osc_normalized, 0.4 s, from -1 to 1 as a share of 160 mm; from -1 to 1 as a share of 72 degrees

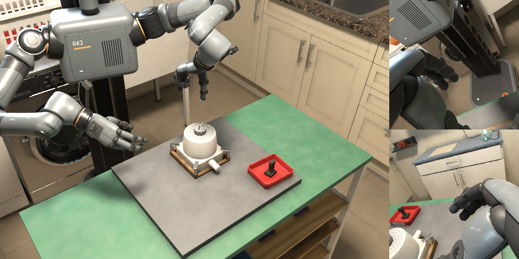R 562 22 217, -15 80 -58, 98 19 1, 69, tips 17 4 124, 27 89 125, 6 89 125, -13 40 66. L 456 241 256, 1 0 -100, 89 45 1, 73, tips 18 -2 124, 28 -93 125, 6 -91 125, -13 -41 66. Camera 1435 -117 945, -73 27 -63, 35 94 0

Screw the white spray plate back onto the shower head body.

[0.000, -0.002, 0.000, 0.000, 0.000, 0.000, -0.42, 0.000, 0.000, 0.000, 0.000, 0.000, 0.000, 0.000, 0.000, 0.000, 0.000, 0.000, 0.000, -0.007, -0.004, 0.006, 0.000, 0.000, 0.000, -0.50, -0.007, -0.004, 0.003, 0.000, 0.000, 0.000, 0.000, 0.000, 0.000, 0.001, -0.003, 0.008]
